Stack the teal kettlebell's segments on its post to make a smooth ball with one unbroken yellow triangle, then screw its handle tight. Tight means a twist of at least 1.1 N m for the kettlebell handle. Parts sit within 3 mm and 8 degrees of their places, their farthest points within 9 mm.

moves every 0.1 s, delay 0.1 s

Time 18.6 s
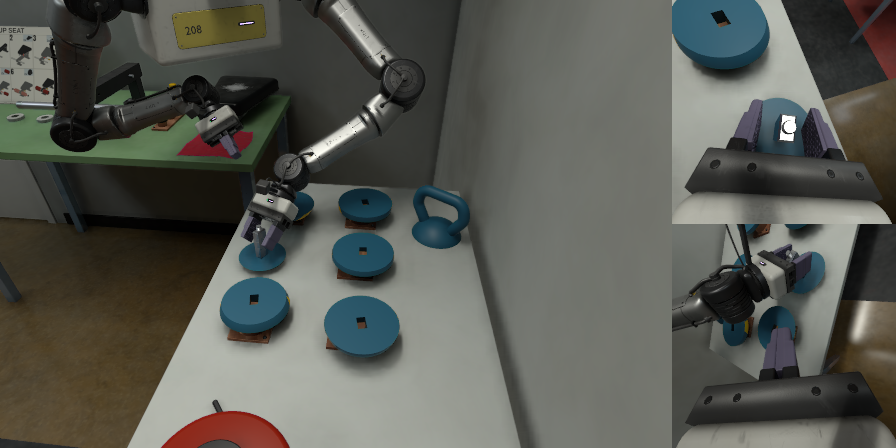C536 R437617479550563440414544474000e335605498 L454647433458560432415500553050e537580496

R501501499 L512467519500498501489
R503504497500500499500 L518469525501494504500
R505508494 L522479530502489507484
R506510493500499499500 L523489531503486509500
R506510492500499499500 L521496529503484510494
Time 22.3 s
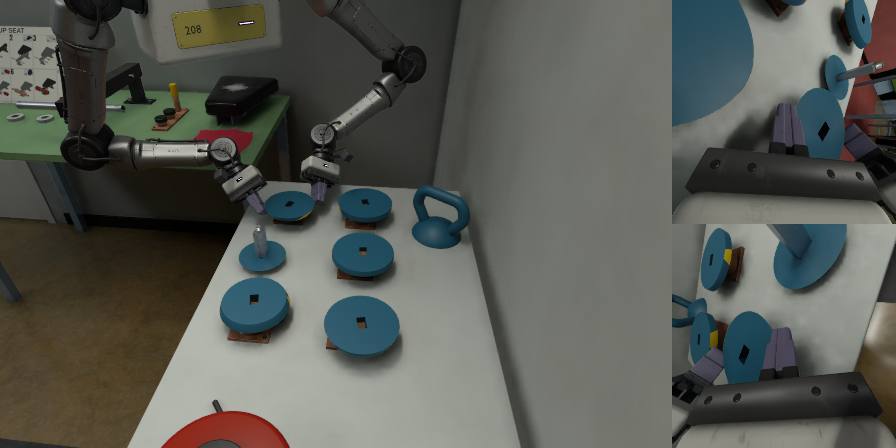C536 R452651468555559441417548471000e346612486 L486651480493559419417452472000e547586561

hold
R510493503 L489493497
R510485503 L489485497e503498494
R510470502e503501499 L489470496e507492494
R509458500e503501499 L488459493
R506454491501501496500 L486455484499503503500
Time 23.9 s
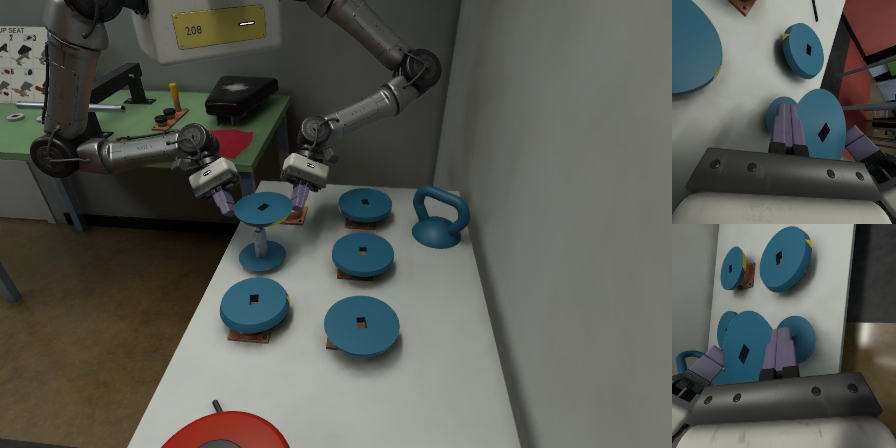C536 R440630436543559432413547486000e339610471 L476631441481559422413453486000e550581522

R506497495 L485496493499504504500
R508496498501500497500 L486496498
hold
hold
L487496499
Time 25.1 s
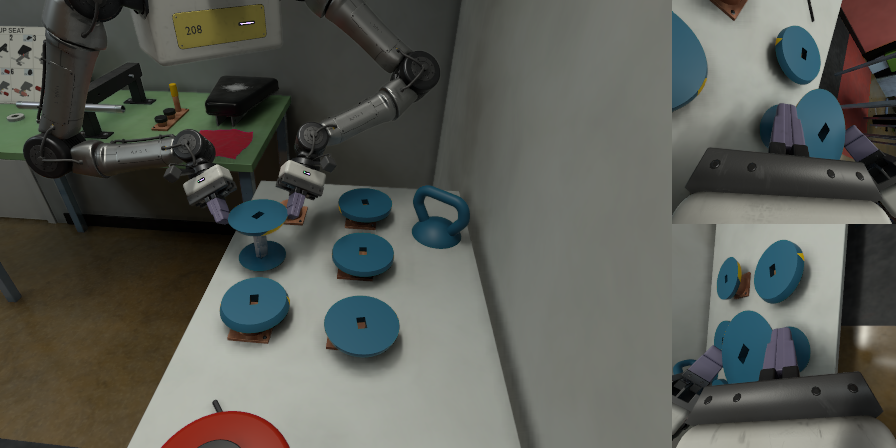C536 R438632432542559431413547488000e337609469 L474632436479559422413453488000e548582517

R507510500 L485510500
R508511500 L486511500
R509512501 L487512500
R509514500 L487514500
R509520500 L487520500
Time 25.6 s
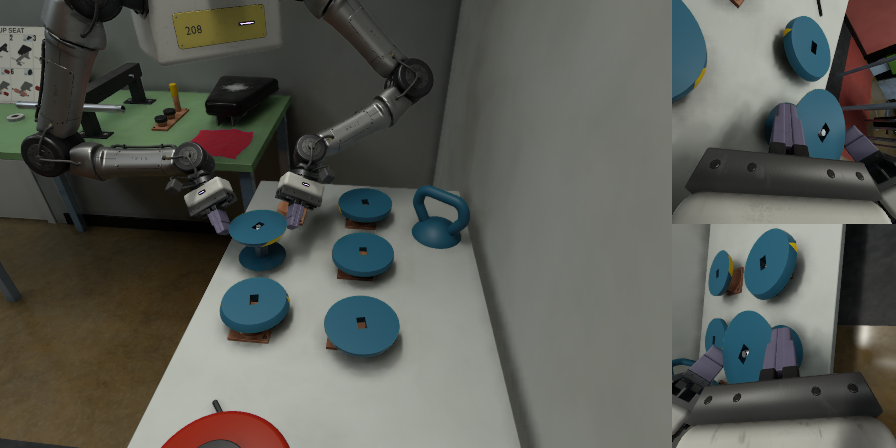C536 R437640431543559431413547487000e336608469 L473640436480559422413453486000e545586519

R509525500 L487525500
R509527501 L487528500
R508525501 L487526500
R509517500 L487518500
R508509500 L488509500
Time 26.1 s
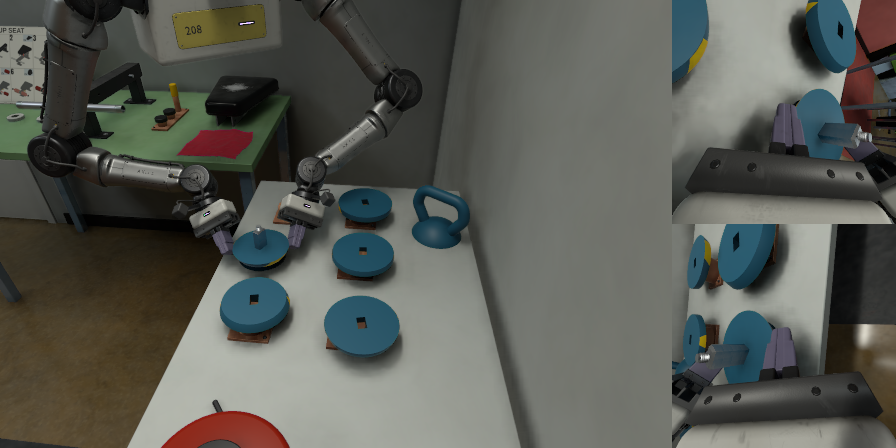C536 R437656432543559431413548487000e338609471 L473655436480559422413452487000e538594522

R505502499 L493502500
R500499499 L499499501
R494499498 L505499502
R488499498 L510499503
R490500499 L509500501
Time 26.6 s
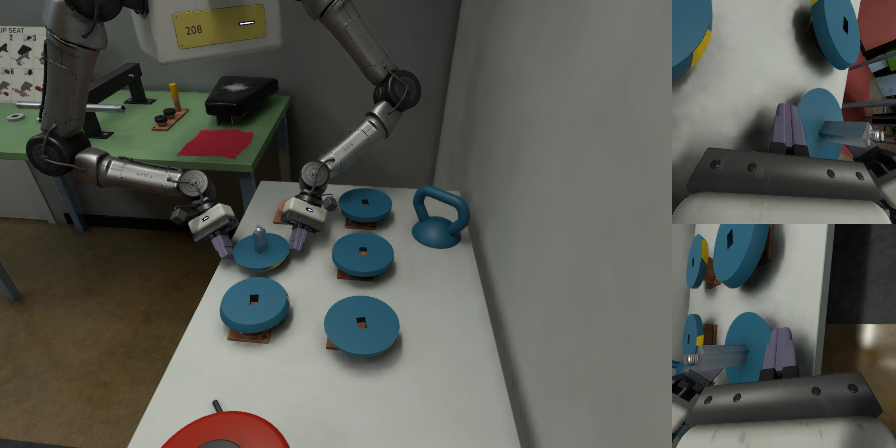C536 R436656431545558432414550486000e337609471 L475656437477558422414450489000e538594523

R495500499
hold
hold
hold
R500493501 L500492501
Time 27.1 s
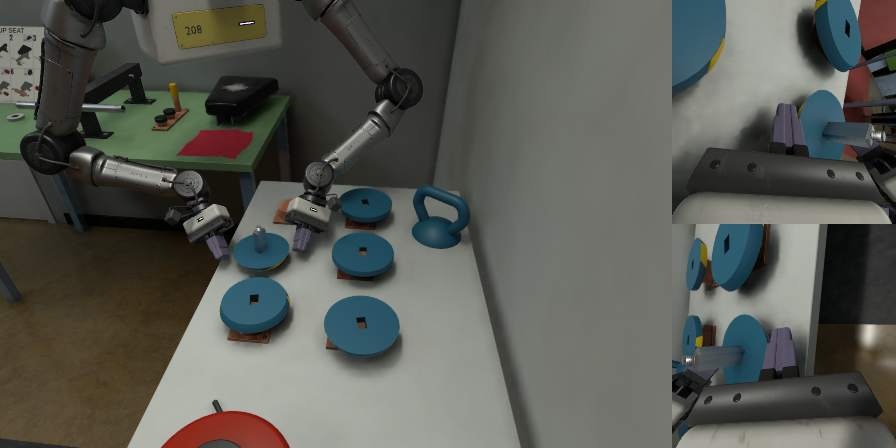C536 R434656431545558432415550486000e335607471 L476656437476558422414450489000e539593524

R500483500 L501483501
R501468499 L501469499
R503458496500499500500 L503458496
R511455487500497501500 L510454490500498499500
R519460476500496501500 L519460483500496499500
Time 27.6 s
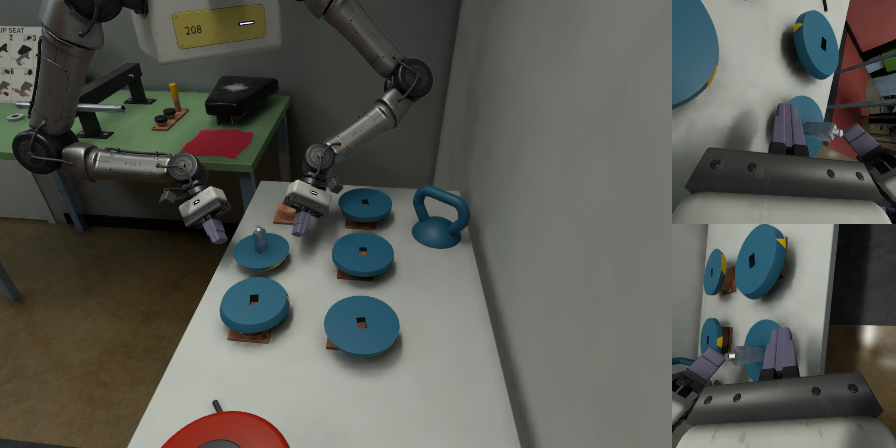C536 R435640429546558433415550484000e333606466 L478640436477558422414450488000e547584521

R528473466500494501500 L528474476501494499500
R533487461501493501500 L533487472501493499500
R535496458500492501500 L534496470501492499500
R535499457500492501500 L534499470500492499500
R535500457500491501500 L534500470500492499500
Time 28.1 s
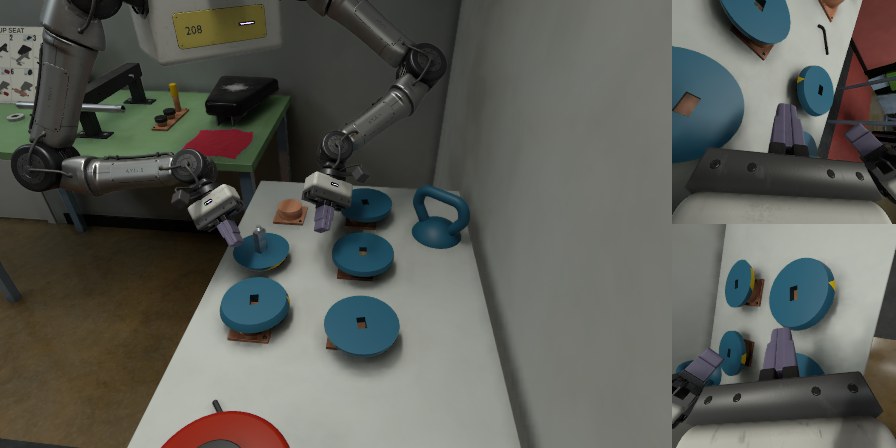C536 R450633411552559438416548475000e343607450 L493633423487559421415452478000e551577516

R535499458500492501500 L534500471501493499500
R535499459500492501500 L534499470501493499500
R536500459501492501500 L534500470501492499500
R535500458501492502500 L533500471501492499500
R535499458500492502500 L532500471501492499500
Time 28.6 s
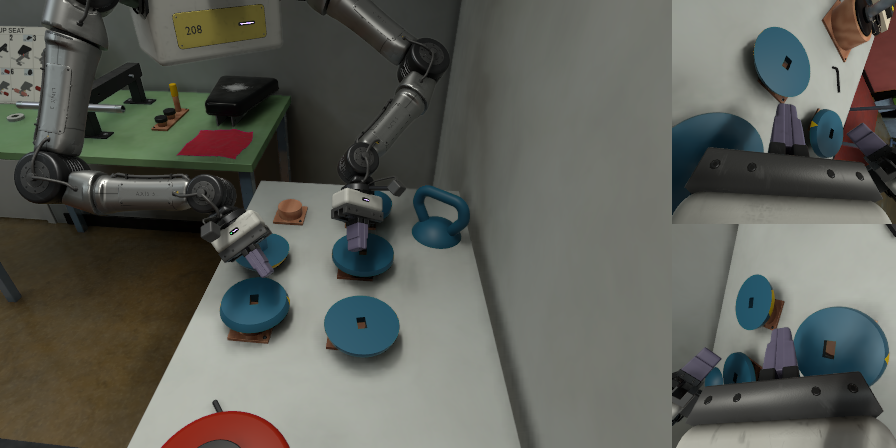C536 R471633387560561448420546462000e363602426 L512633406500561421419454465000e550572507

R535499458500492501500 L533499471501492499500e496489479
R536501459500492501500 L532501471501493499500
R535507461500492501500 L532506472501493499500
R532514464500492501500e540484482 L528514475501493499500
R521520475500495501500e532491492 L519520483501495499500
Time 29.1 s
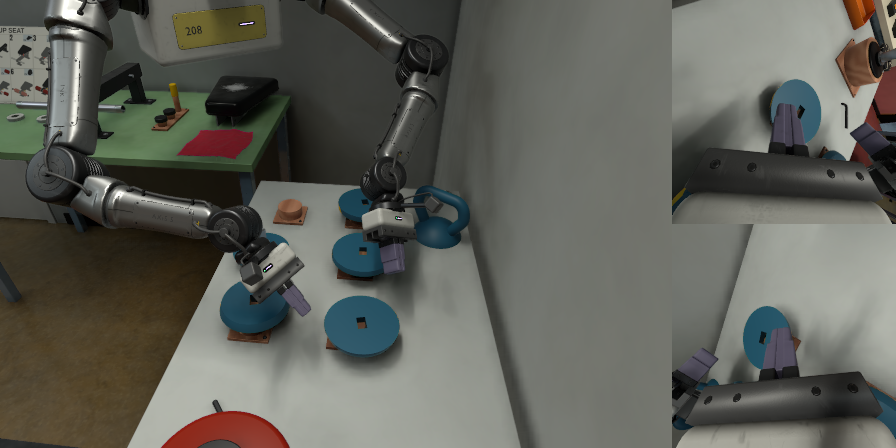C536 R488634368565562456425545452000e379595413 L528634392510562422423455454000e547569498

R510522488 L509523492
R503518498500499501500 L502517499
R500510501 L500509501
hold
R500501499 L501501499
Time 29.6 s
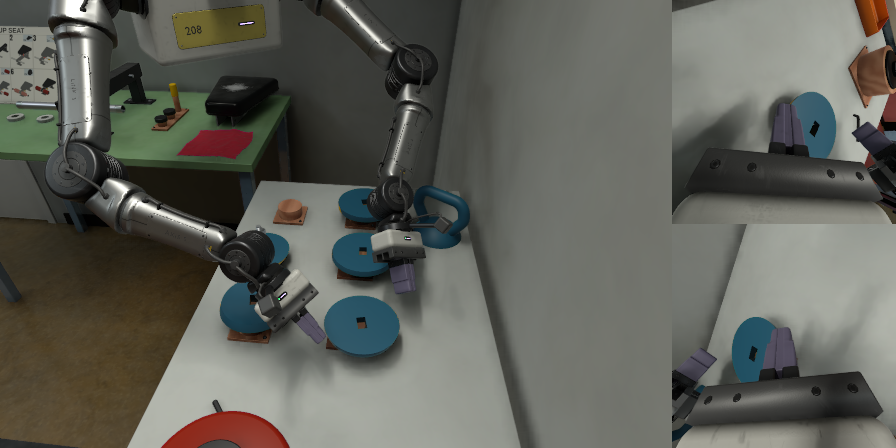C536 R493642362566563458426544449000e389592411 L531642389513562423424456452000e541573494

hold
hold
hold
hold
R502506503 L498506500
R503513505 L496513500
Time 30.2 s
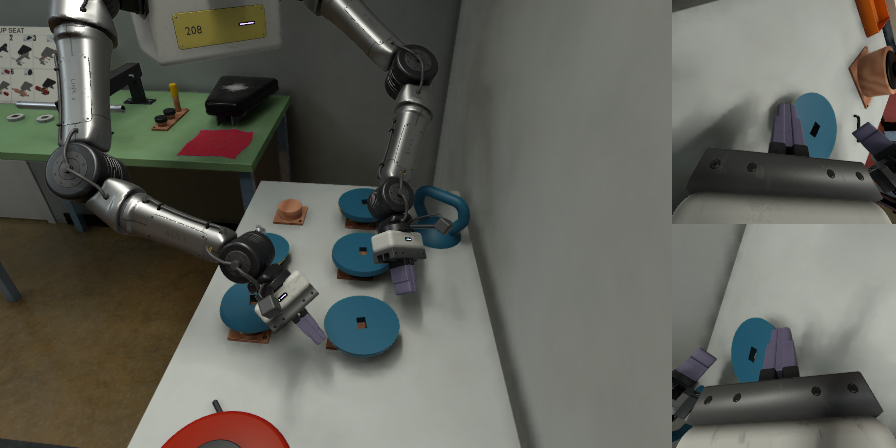C536 R493642362566563458426544449000e389592411 L532642389513562423424456452000e541573493

R502522504 L496522500
R501526502 L498525500500499500500
R504521503 L495521498
R507512505 L493512496
R510505507 L491504493
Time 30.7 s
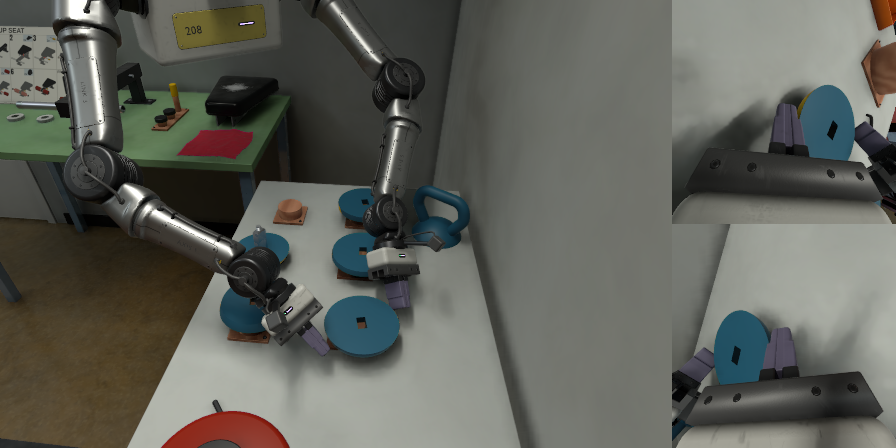C536 R494653364566563459426544449000e394595415 L529653388514562423425456451000e534579492

R509501506 L491501493
R508500505 L492500494
R508499505 L491500495
R509499505
hold
hold
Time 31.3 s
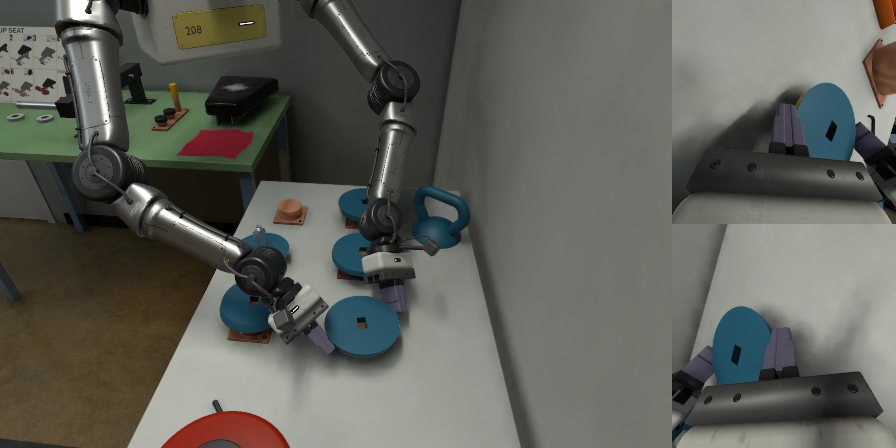C536 R496654366565563458425543449000e396595416 L528653387515563423425457450000e531580490

R509492505 L491493495
R509484505 L491485495
R509469505 L491469494
R508456506500500498500 L490456494499502501500
R501452513500502497500e480502499 L484453499498505502500
R492459523500504497500e475509508 L477459507498508502500
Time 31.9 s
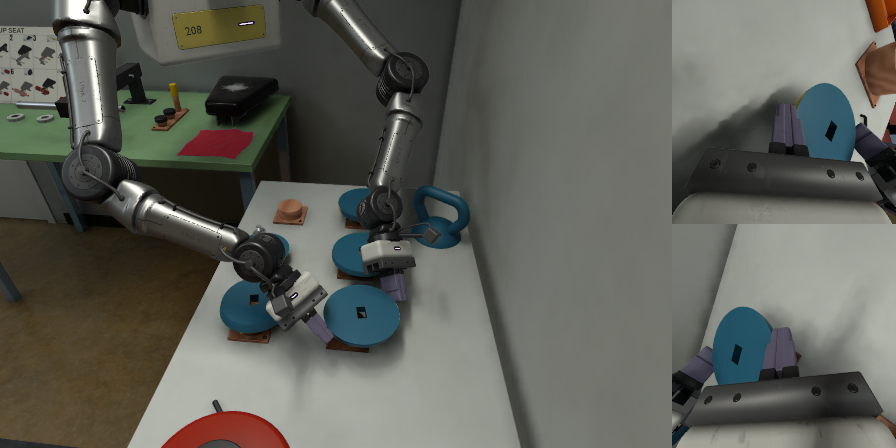C536 R495645367564564457424542450000e392594414 L527644387516564424424458449000e538574491

R482474536501507497500 L468473516498510502500
R477485541501509497500 L463485520498512502500
R474492543501509497500 L460493521498513503500
R474494543501509496500 L459494521498513503500
R475495543501509496500 L459495522498513503500
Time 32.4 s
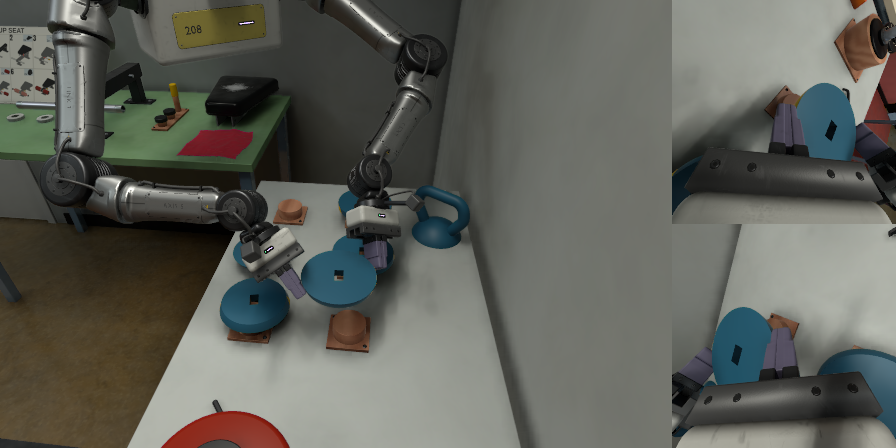C536 R482634381556564448417541461000e376601422 L516634398505564423418459461000e547568498

R475495543501509497500 L458496522498514503500
R475495543501510497500e479517536 L457496523498514503500
R475495543500510496500 L457496523498514503500
R475496543500510496500 L456495524498514503500
R476496543501509496500 L455495524498513504500
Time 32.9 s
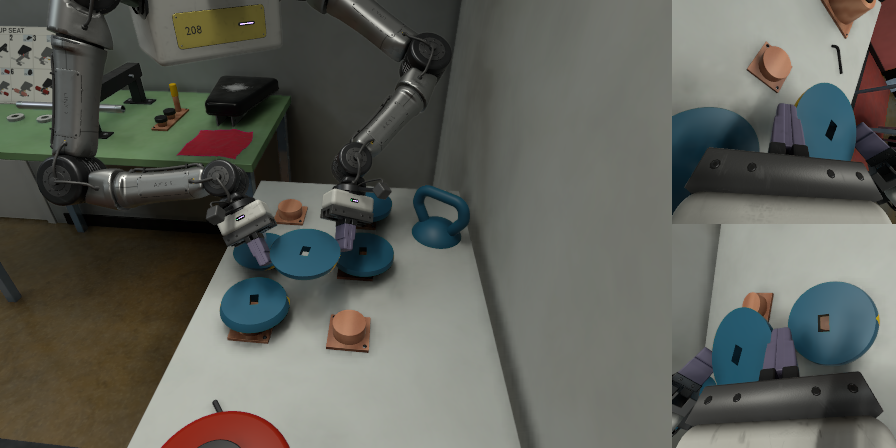C536 R464634402545564437411541478000e362610439 L501634411490564424411459478000e551569505

R476495542501509496500 L455496524498513504500
R476495542501510496500 L454496525499514504500
R475496543500510496500 L453496527499515504500
R477496540500509496500 L454496526499514504500
R482496533500508496500 L458496522499512504500
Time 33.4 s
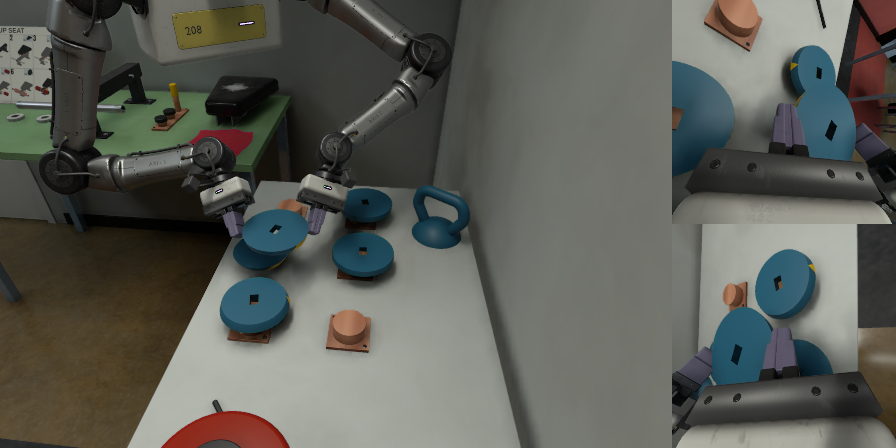C536 R444634426530563428409541498000e348613462 L483633426473564428409459498000e552570508

R489495524500506496500 L465496516499509504500
R498495513 L474496510499507504500
R505495505500500496500 L481496505
R508495501
L485496501
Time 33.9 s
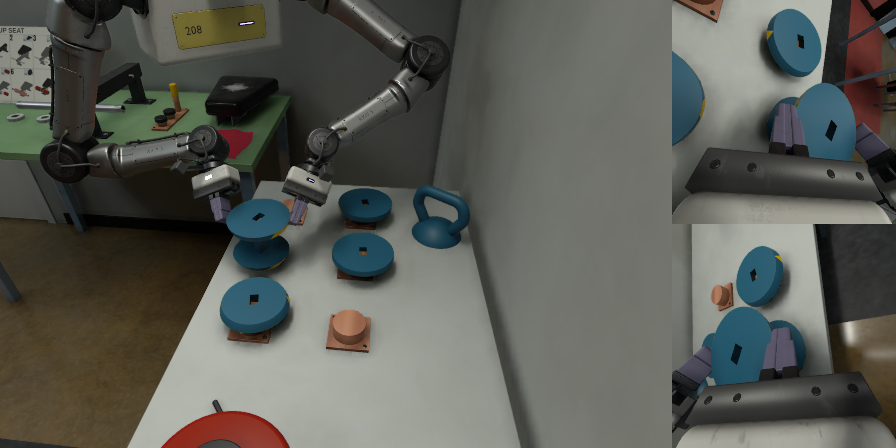C536 R437634435523563426409540506000e345612469 L475634432467565431409460506000e551571507

hold
hold
hold
R508497499497498496500 L485497502496502505500
R507499500495497496500 L484500503494502506500
R507505501 L484506504495501506500
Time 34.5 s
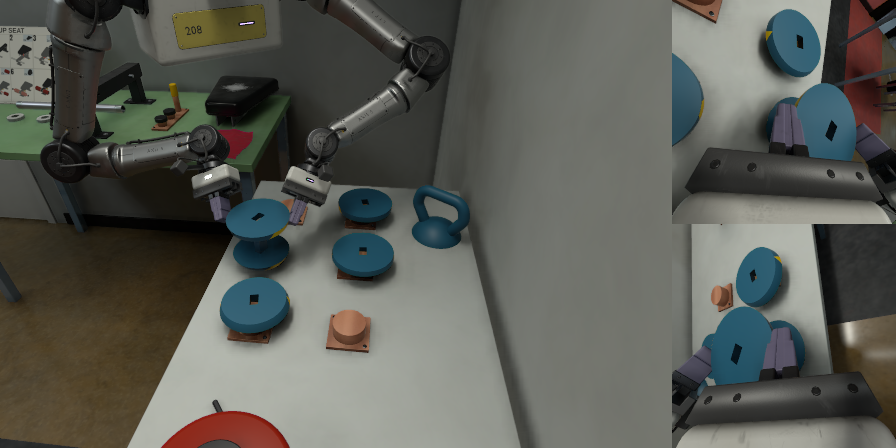C536 R436634435523562425409540506000e344612470 L475634432467563430409460507000e551572508

R508509500498498496500 L485510503
R509510498 L486510501
R510509497 L486509500
R509512498 L486512501
R509518499 L486519502
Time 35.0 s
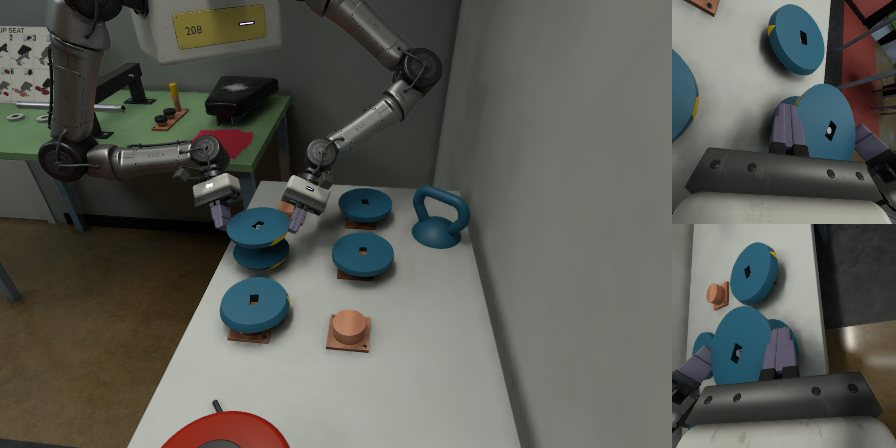C536 R436640436523560423408540503000e343612470 L474640433467560427409459508000e548579513

R509522499 L486523502
R510522499 L486523502
R510515498 L486516501
R509507498 L486508501
R506501498 L490501501
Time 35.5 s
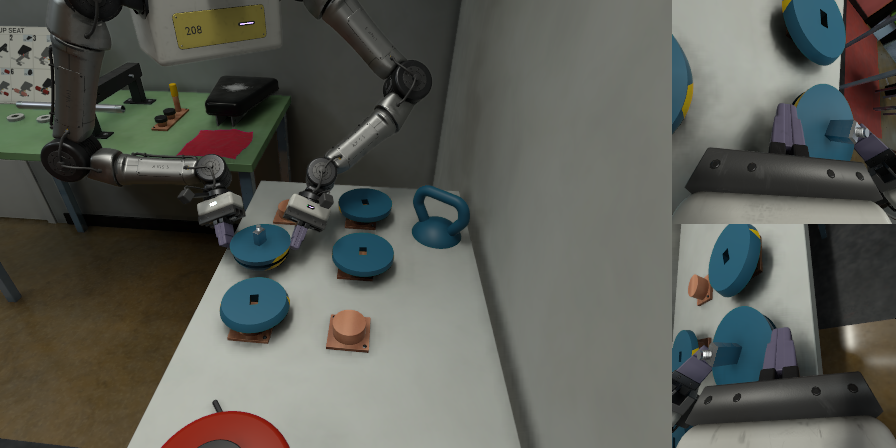C536 R436652436524560424408540503000e344612471 L474652433467560427409459507000e543587516

R504499499 L495499501
R502500499 L497500500500502503500
R501500499 L499500500
R500500499 L500500500
R498501499 L502501500
